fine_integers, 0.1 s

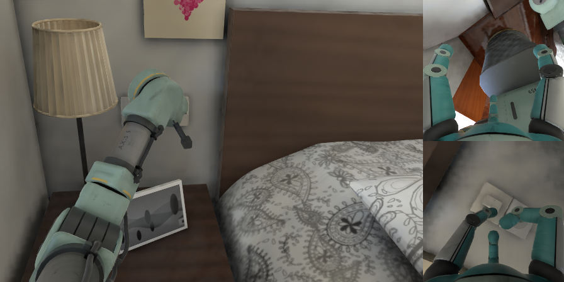R 791 -341 216, 85 -17 -49, 16 98 -7, 10, tips 0 0 147, 17 10 108, -17 10 108. L 313 18 363, 0 0 -100, 0 -100 0, 142, tips 0 82 147, 71 -41 147, -71 -41 147. Camera -26 -278 563, 87 -18 -46, -17 -98 5
79052,-34070,21553,1291,20865,-1679,994,0,-6,14659,1688,970,10807,-1676,973,10832,31305,1824,36283,-31411,-24,52,14210,0,8202,14656,7109,-4105,14653,-7107,-4104,14654

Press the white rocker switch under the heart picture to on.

79450,-34141,21565,1192,20769,-1573,1017,0,0,14677,1697,971,10799,-1685,973,10824,31301,1844,36280,-31414,-22,42,14210,0,8202,14656,7109,-4105,14653,-7107,-4104,14654
